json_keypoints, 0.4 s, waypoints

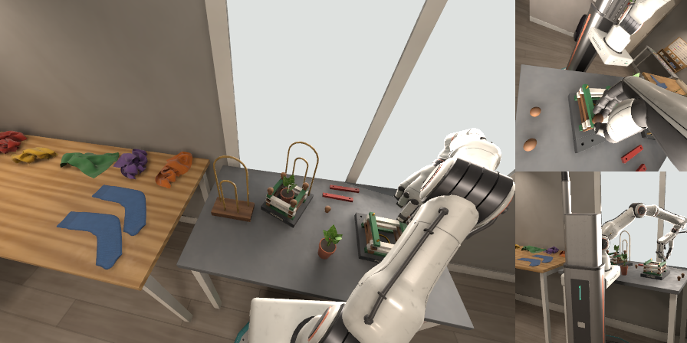R 468 -382 142, -1 0 -100, -63 77 1, 17, tips 16 49 176, 36 86 178, 9 89 179, -14 59 81, -31 59 73. Base. Camera 23 158 792, 71 3 -70, 4 -100 0
{"arm": {"points": [469.3, -382.8, 262.3, 480.2, -396.7, 142.2, 456.7, -367.8, 142.5], "thumb": [16.2, 49.1, 176.3], "index": [35.7, 86.3, 178.1], "middle": [8.9, 89.0, 178.7], "ring": [-14.0, 59.0, 80.8], "little": [-31.3, 59.3, 73.1]}, "base": [0.0, 0.0, 0.000]}

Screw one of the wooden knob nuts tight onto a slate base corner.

{"arm": {"points": [469.2, -383.3, 262.4, 484.9, -403.1, 142.2, 452.0, -362.5, 142.6], "thumb": [19.3, 40.7, 176.3], "index": [34.4, 94.4, 177.2], "middle": [8.9, 96.5, 177.8], "ring": [-14.2, 55.9, 85.2], "little": [-31.6, 58.3, 75.5]}}
